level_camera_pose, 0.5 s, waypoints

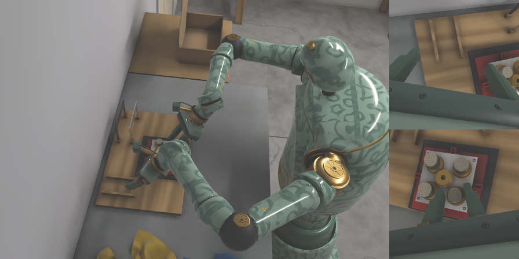R -5 1151 937, -56 81 -18, -31 0 95, 33. L -106 1113 777, -51 82 26, 46 0 89, 110. Camera 1234, 4 75 65, 100 -6 0
R499788484444581482469500595033 L473778444449582526546500589110

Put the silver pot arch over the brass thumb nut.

R493781492439578487479499598033
